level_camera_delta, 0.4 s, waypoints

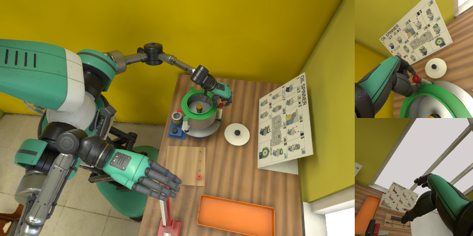R -92 558 147, 46 87 -19, 80 -50 -33, 96, tips 15 -12 123, 21 106 124, 4 106 125, -13 107 122, -28 104 102. L 136 898 580, 0 100 0, -100 0 4, 15, tips 14 -26 124, 15 -68 125, 6 -44 74, -10 -40 66, -21 -39 60. Base. Camera 1129, -7 86 50, 100 8 0

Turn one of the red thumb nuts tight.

R500500500 L500500500500500500491t501491498i501509498m500500500r500500500l500500500 B500500500
